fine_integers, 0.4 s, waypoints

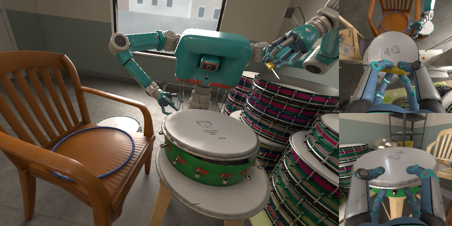R 449 -157 642, 68 73 -9, 46 -51 -72, 63, tips 0 -38 123, 39 0 123, 0 38 123, -39 0 123. L 567 127 911, 1 -63 -77, -72 -54 44, 18, tips 0 15 122, 15 0 122, 0 -16 122, -16 0 122. Camera 1123 -128 959, -88 -7 -46, -14 98 11
44950,-15734,64158,-17874,-116,-11191,6342,0,-3846,12281,3891,0,12277,0,3836,12310,-3873,0,12280,56691,12741,91109,22920,-9676,3553,1760,0,1476,12214,1511,0,12212,0,-1624,12213,-1636,0,12204

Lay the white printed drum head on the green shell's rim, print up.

45741,-15458,64304,-17868,-116,-11215,6376,0,-3852,12278,3882,0,12283,0,3827,12316,-3934,0,12283,56693,12742,91117,22918,-9678,3558,296,-100,-725,10812,-1391,200,10207,-500,1476,9918,1660,200,9805
